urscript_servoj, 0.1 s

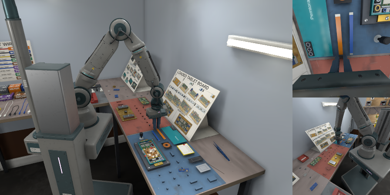R joints 68 31 -12 126 15 25 -121, 145 -391 19, 1 1 -100, -49 87 1, 11. Torso joints 490. Base. Camera -817 -455 636, 90 12 -41, 12 -99 0
servoj([1.1903, 0.5381, -0.2008, 2.1931, 0.2595, 0.4425, -2.1080])
rq_move(229)
set_torso([0.490])
set_base([0.000, 0.000, 0.0000])

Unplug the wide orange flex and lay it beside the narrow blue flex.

servoj([1.2019, 0.5417, -0.1898, 2.1951, 0.2673, 0.4319, -2.1188])
rq_move(235)
